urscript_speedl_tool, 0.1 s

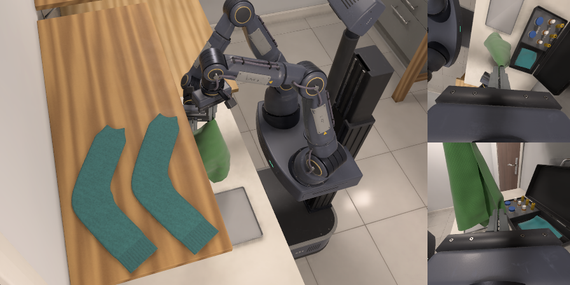R -34 1270 908, 3 18 -98, -100 0 -3, 2. L 25 1079 857, 0 100 0, -85 0 -53, 2. Base. Camera 1466, 3 82 57, 100 -3 0

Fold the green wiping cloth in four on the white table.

speedl(in_tool([0.003, -0.003, -0.033, 0.10, -0.13, -0.01]), a=5) # right
rq_move(255) # right
speedl(in_tool([-0.007, -0.008, -0.005, 0.01, 0.00, 0.71]), a=5) # left
rq_move(255) # left
set_base([0.000, 0.000, 0.00])
